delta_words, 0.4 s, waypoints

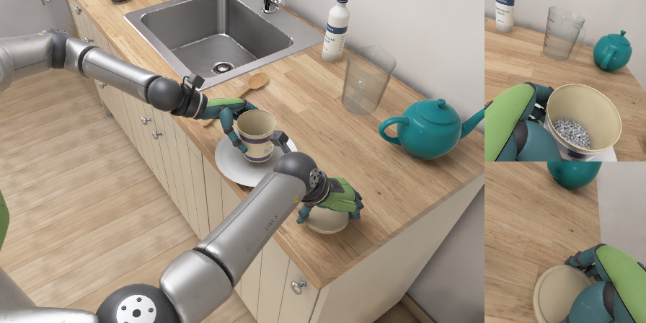R 173 688 482, -4 100 6, 93 1 36, 90, tips 15 -4 125, 21 102 125, 3 98 125, -13 96 122, -27 98 106. L 31 647 659, 62 59 -51, -64 0 -77, 70, tips 16 -5 124, 21 -90 125, 4 -90 125, -13 -84 122, -28 -85 109. Camera 1630, 0 74 67, 100 0 0

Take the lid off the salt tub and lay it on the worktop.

R down 13 away 1 close 15t498512502i498496501m501494500r500498500 L left 1 down 14 away 1 tipaway 1 tipleft 3 close 15t500482499i499511500m500506499r501503500
